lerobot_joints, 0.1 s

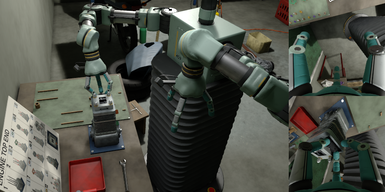R joints 90 43 -85 112 -107 91 30, 452 -113 219, -2 34 -94, -98 -19 -4, 35, tips 0 -30 146, 18 11 144, -24 12 146. L joints 125 63 -90 123 -109 135 -75, 338 302 386, 0 0 -100, 0 -100 0, 142, tips 0 82 147, 71 -41 147, -71 -41 147. Torso joints 381. Base. Camera 790 778 971, -41 -66 -63, -86 51 3
{"right_j1.pos": 89.7, "right_j2.pos": 42.8, "right_j3.pos": -85.1, "right_j4.pos": 112.3, "right_j5.pos": -107.3, "right_j6.pos": 91.1, "right_j7.pos": 30.2, "right_grip.pos": 25, "right_thumb_x.pos": 0.0, "right_thumb_y.pos": -29.5, "right_thumb_z.pos": 145.7, "right_index_x.pos": 18.1, "right_index_y.pos": 11.0, "right_index_z.pos": 144.3, "right_middle_x.pos": -23.8, "right_middle_y.pos": 11.7, "right_middle_z.pos": 145.9, "left_j1.pos": 125.3, "left_j2.pos": 62.8, "left_j3.pos": -90.5, "left_j4.pos": 123.0, "left_j5.pos": -109.1, "left_j6.pos": 134.8, "left_j7.pos": -75.4, "left_grip.pos": 100, "left_thumb_x.pos": 0.0, "left_thumb_y.pos": 82.0, "left_thumb_z.pos": 146.6, "left_index_x.pos": 71.1, "left_index_y.pos": -41.0, "left_index_z.pos": 146.5, "left_middle_x.pos": -71.1, "left_middle_y.pos": -41.0, "left_middle_z.pos": 146.5, "t1.pos": 381.5, "forward.pos": 0.0, "left.pos": 0.0, "turn_left.pos": 0.0}

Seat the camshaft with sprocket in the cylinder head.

{"right_j1.pos": 89.3, "right_j2.pos": 42.3, "right_j3.pos": -85.2, "right_j4.pos": 110.3, "right_j5.pos": -105.5, "right_j6.pos": 91.9, "right_j7.pos": 28.6, "right_grip.pos": 14, "right_thumb_x.pos": 0.0, "right_thumb_y.pos": -24.8, "right_thumb_z.pos": 144.5, "right_index_x.pos": 18.4, "right_index_y.pos": 11.3, "right_index_z.pos": 144.5, "right_middle_x.pos": -21.7, "right_middle_y.pos": 7.6, "right_middle_z.pos": 144.9, "left_j1.pos": 125.3, "left_j2.pos": 62.8, "left_j3.pos": -90.5, "left_j4.pos": 123.0, "left_j5.pos": -109.1, "left_j6.pos": 134.8, "left_j7.pos": -75.4, "left_grip.pos": 100, "left_thumb_x.pos": 0.0, "left_thumb_y.pos": 82.0, "left_thumb_z.pos": 146.6, "left_index_x.pos": 71.1, "left_index_y.pos": -41.0, "left_index_z.pos": 146.5, "left_middle_x.pos": -71.1, "left_middle_y.pos": -41.0, "left_middle_z.pos": 146.5, "t1.pos": 381.4, "forward.pos": 0.0, "left.pos": 0.0, "turn_left.pos": 0.0}
